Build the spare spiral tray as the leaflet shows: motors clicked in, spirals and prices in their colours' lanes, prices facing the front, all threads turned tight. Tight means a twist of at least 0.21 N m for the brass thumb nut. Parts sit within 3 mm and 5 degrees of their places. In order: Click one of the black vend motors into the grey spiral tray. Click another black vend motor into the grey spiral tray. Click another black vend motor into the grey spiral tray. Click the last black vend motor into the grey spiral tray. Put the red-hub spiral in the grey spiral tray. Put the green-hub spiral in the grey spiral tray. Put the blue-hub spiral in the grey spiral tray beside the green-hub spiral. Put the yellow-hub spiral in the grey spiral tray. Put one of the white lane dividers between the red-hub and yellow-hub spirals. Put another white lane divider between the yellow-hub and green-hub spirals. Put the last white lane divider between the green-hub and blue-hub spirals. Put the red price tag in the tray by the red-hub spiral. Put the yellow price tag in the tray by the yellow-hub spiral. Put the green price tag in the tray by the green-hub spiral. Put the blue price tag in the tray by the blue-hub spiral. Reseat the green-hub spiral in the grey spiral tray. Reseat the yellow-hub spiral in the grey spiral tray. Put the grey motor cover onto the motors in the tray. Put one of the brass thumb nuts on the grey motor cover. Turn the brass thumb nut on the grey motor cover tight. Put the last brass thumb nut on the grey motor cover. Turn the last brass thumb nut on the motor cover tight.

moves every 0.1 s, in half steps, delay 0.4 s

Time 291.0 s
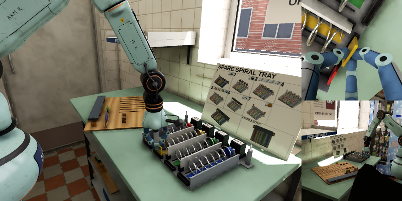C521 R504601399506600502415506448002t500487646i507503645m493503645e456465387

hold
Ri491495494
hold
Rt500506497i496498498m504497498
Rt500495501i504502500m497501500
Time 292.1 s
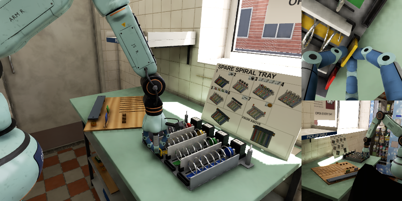C521 R504604399505600502415506448008t500483647i509505644m492504645e457467387

Rt500507498m496503501
Rt500502500m496502501
Rt500498501
Rt500495502
hold
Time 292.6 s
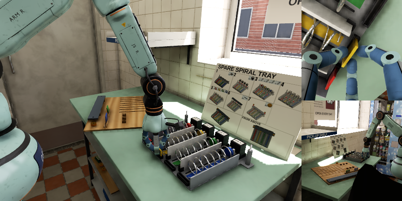C521 R504604399505600502415506448015t500486646i515509646m487508646e457467387

Rt500498500
R500494500t500501500
R500486500t500501499
R500482500
R500482500
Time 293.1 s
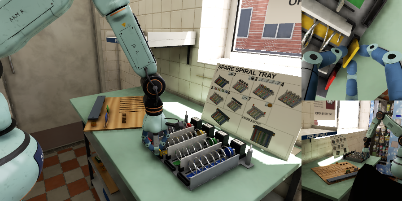C521 R504604399505600502415506448020t500483647i517510647m484509647e457467387

R500488500
R500494500
hold
hold
R500498500t500501500i499499500m501499500
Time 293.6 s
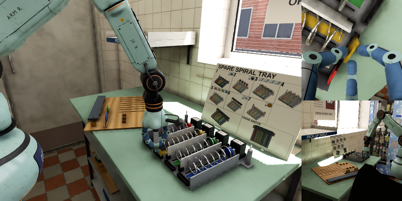C521 R504600399506600502415506448020t500484646i517510647m484509647e455465387

R500486500500496500500t500504500i496497500m505497500
R500476500499490502500
R500476500499476502500t500504500i496498500m505497500
R500480500497464501500i495498500m504498500
R501486498497454501500t500507497i490495495m510494495
R498492499496446503500t500501500i497498500m501499500
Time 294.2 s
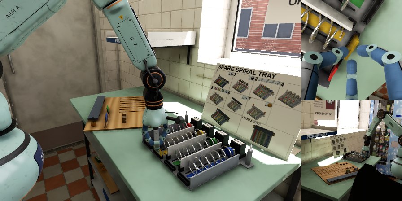C521 R504599399505600502415506447018t500485646i516509647m485509647e454463386

R498494499496440503500t500499500
R500496500496438503500t500497501i502501502
R499496497496440503500
R499498497497444501500
R498502499497450501500
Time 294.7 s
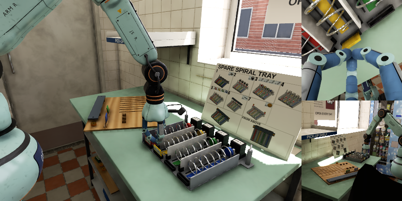C521 R504594399503600502443503418002t500491646i508505645m492504646e452461386

R498510499499460502500
R500520500499474502500
R500524500499488502500
R500516500500494500500
hold
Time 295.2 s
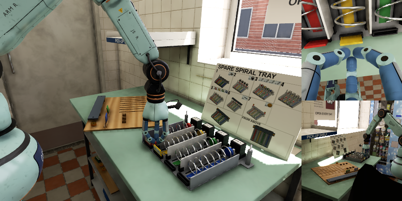C521 R504594398501600500492500400006t500489646i509505647m490505647e453461386

hold
hold
hold
R502506501
R503510499
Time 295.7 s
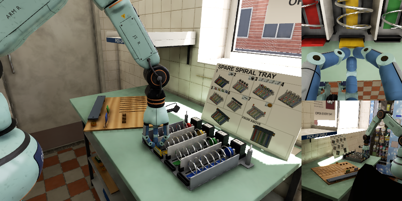C521 R504597398500600500502500400006t500489646i509505647m490505647e455464387

R503510499
R500506500
R500506500
hold
R500500500
hold
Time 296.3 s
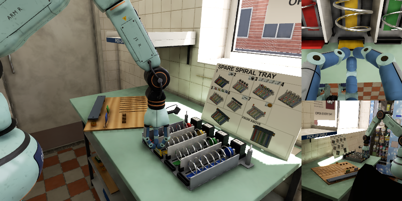C521 R504599398500600500501500400006t500489646i509505647m490505647e456465387

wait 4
Ri501501501
R500502500
R502502501
R504502502
R504502502i502501501
R504502502
hold
hold
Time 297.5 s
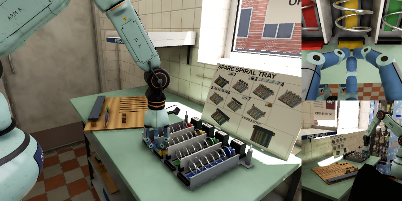C521 R504600398500600500501500400006t500489646i509505646m490505647e456465387

R500498500i502501501
R500492500
R500484500
R500480500i499500500
R500486500
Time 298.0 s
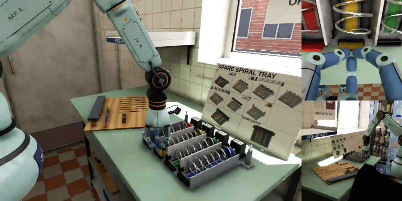C521 R505600399500600500501500400006t500489646i509505646m490505647e456466387

hold
hold
hold
R498486504500496500500t500494501i505503500m495503500
R494474508500488500500t500491501i508504500m492505500
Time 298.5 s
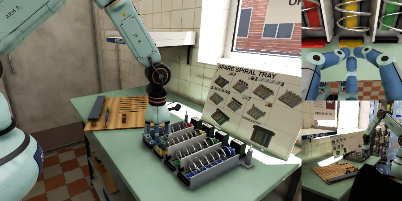C521 R505596399500600500501500400006t500489646i510506647m490505647e454463386

R487474518500476500500t500492500
R482484529500464500500
R478492536500452500500
R475498539500444500500
R470502543499440502500
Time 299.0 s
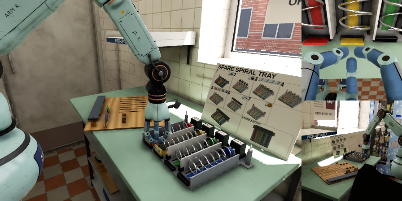C521 R504593399500600500505500400014t500484647i513508647m487507647e453462387

R467500546499436502500
R467500546500434500500
R467500546500434500500
R468500549500434500500
R468500549500434500500
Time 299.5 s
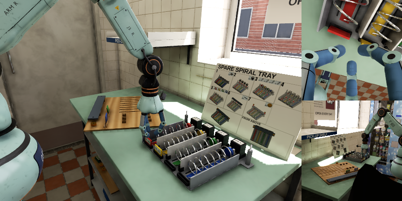C521 R498591409500600499549500413024t500480646i517510647m482510647e449459391

R468502549502434501500
R469502547502434501500
R467500546500434500500
R467500546500434500500
R467500546499434502500
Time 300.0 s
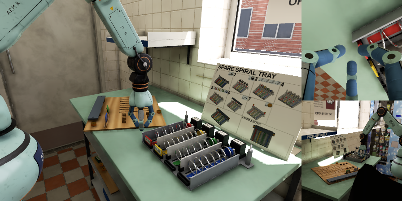C521 R489591422501600499591499458024t500480646i517510647m482510647e444457398

R469502547499434502500
R468502549500434500500
R468500549500434500500
R467500546500434500500
R467500546502434501500
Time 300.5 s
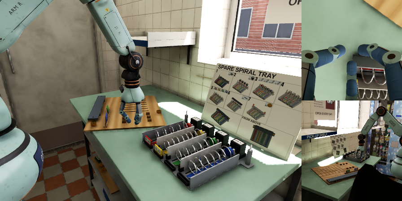C521 R480591434500600499598500519024t500480646i517510647m482510647e439457405

R469500547502434501500
R469500547500436500500
R466502548500434500500
R466500548500434500500
R469500547500434500500
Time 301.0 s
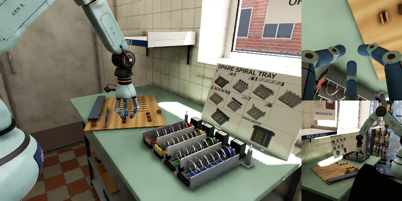C521 R471592447501600500568500573024t500480646i517510647m482510647e435458412

R469500547500434500500
R467502546500434500500
R469500547500434500500
R468500549500434500500
R469500547502434501500
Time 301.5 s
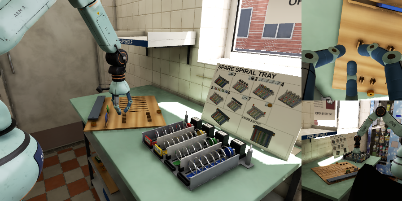C521 R462592460501600500513500599024t500480646i517510647m482510647e430459418

R467502546499434502500
R467500546500434500500
R467500546500434500500
R467500546500434500500
R468502549502434501500
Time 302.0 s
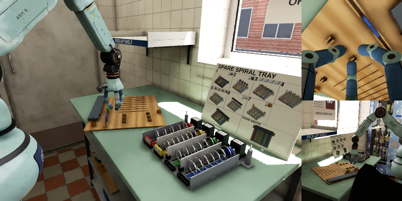C521 R453592473501600500452500588024t500480646i517510647m482510647e425461425

R469500547502434501500
R470500543500438500500
R472502540500444500500
R476508535500450500500
R480516528502460501500
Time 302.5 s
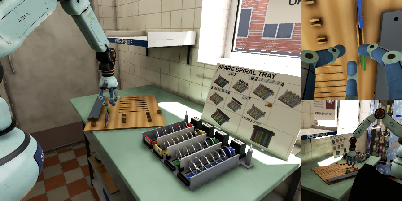C521 R444592486500600500410500543024t500480646i517510647m482510647e420465431

R487522518502474501500
R493524510500486500500
R497516505
hold
hold
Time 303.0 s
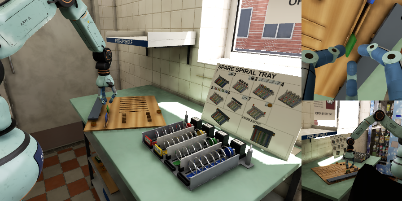C521 R437594496500600500400500494024t500480646i517510647m482510647e417470437

hold
R501504498
R501508498
R501510498
R500512500
R500512500500498500500
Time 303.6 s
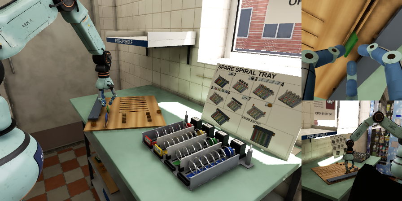C521 R436597497500600500401500488024t500480646i517510647m482510647e417472439

R501510498
R501510498
R500512500
R500512500
R500510500
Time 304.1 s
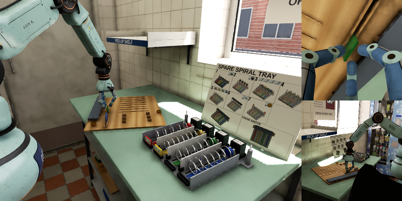C521 R436600497500600500401500487024t500480646i517510647m482510647e417474440

R500506500
hold
hold
Rt500505500i494497499m505497499
hold
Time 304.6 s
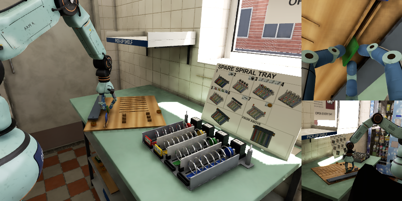C521 R436603496500600500401500487024t500480646i517510647m482510647e418476441

Rm505497500
Rt500505500i496497500m504498500
Rt500504500i496498500m504498500
Rt500504500m504498500
Rt500502499i497498498m503498498
Rt500505497i493495496m507496496
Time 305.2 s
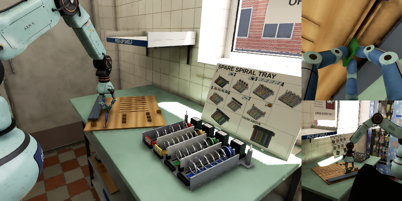C521 R436603497500600500401500487013t500485646i512507646m487507646e418476441

Rt500509494i489493492m511493492
Rt500510495i489493493m511493493
R500496500t500510495i490493493
R500482500
R501466498500504500500
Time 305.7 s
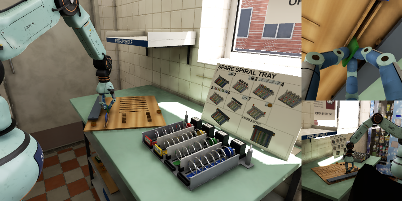C521 R436603497500600500401500487005t500487646i508505645m492505645e418476441

R505454489500516500500
R512452479500530500500
R521466470500544500500
R527486462500554500500
R529496458501562498500
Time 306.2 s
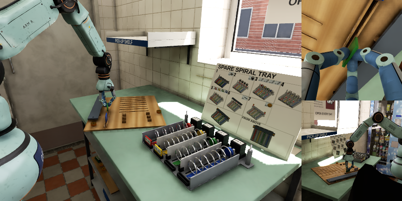C521 R436598496500600500401500490002t500488646i506505644m494505644e417473439

R530498457501566498500
R531498455500568500500
R531498453500568500500
R531498453500568500500
R531498453500568500500
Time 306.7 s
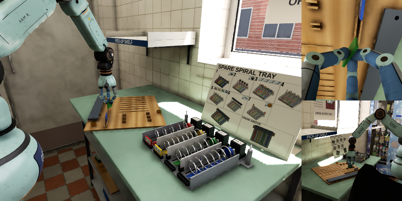C521 R443592487501600501407501537002t500488646i506505644m494505644e419465432

R531498455500568500500
R531498455501568498500
R531498453503568499500
R531498455502568501500
R531500455502568501500
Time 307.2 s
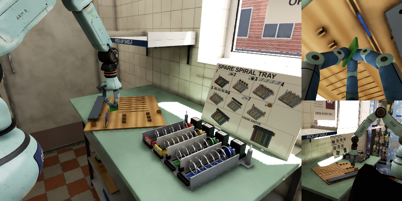C521 R451591474502600501448500585002t500488646i506505644m494505644e423461426

R532500456503566499500
R531498453503566499500
R531496453502568501500
R531498455502568501500
R531500455502570501500
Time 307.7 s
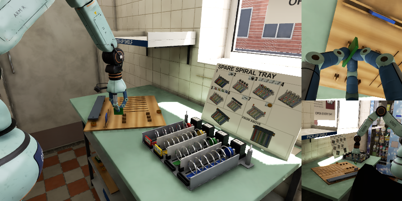C521 R460591462502600502509498600002t500488646i506505644m494505644e428458419

R531498455502568501500
R531498453503568499500
R531498453503568499500
R531498453502568501500
R531498455504568502500
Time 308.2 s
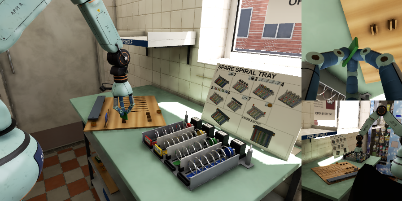C521 R467590451503600502562496578002t500488646i506505644m494505644e432456413

R531500455504568500500
R531498453504568500500
R531498453504568502500
R531498453504568502500
R531498455502568501500
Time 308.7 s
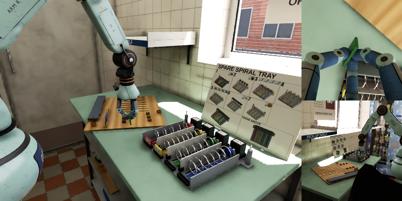C521 R477590437504600503598495519002t500488646i506505644m494505644e436455406

R531498455503568499500
R531498455504566500500
R531498453504568500500
R533498454504568502500
R533498454505568503500
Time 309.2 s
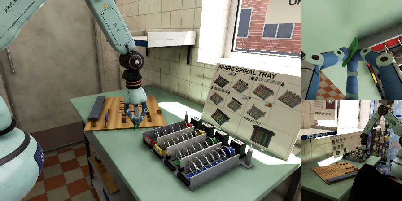C521 R485589426505600503592497462002t500488646i506505644m494505644e440454399

R531500453506568501500
R530500452504568500500
R531498453504568502500
R531498455505568503500
R531498455506570501500
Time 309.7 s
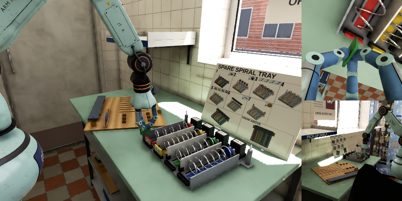C521 R494589412506600504546501411002t500488646i506505644m494505644e444455392

R531498453504568500500
R531498453504568502500
R531498453505568503500
R531502455506566501500
R528508456506564501500
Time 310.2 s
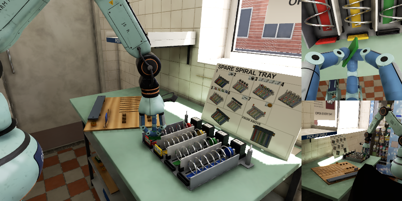C521 R503589400508600505483506402002t500488646i506505644m494505644e448456385

R526518459505560503500
R523532467504550502500
R517542475502536501500
R511538487502520501500
R504528495501508498500
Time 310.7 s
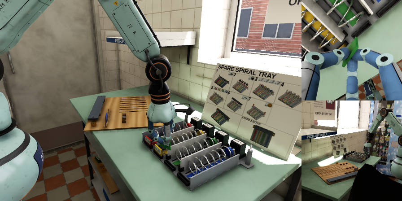C521 R511590388509599505429510430002t500488646i506505644m494505644e452458379

R501514498
R498504499500500500500t500510495i491494495
hold
hold
hold
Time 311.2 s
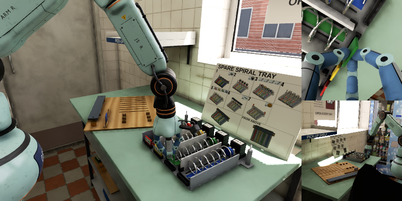C521 R514598383509599505415511449002t500488646i506505644m494505644e458465376

R500506500500500504500
R500510500499500506500
R500512500499500506500
R500510500
R500512500
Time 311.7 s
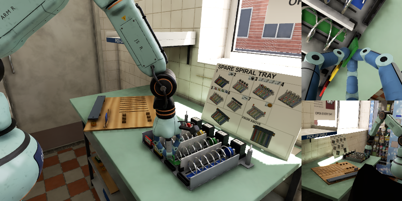C521 R514599383509599505415510449002t500488646i506505645m494505644e458465376

R500512500
R500512500
R500510500
R500510500
R500508500
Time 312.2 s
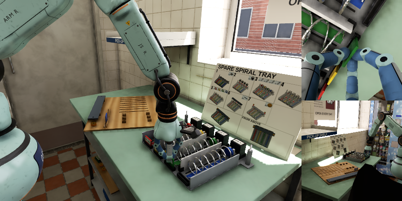C521 R514602383505600505414507449002t500488646i506505645m494505644e460468376

hold
Ri491494494
hold
Rt500498500i504501501m496501502
Rt500492502i504501500m495502501
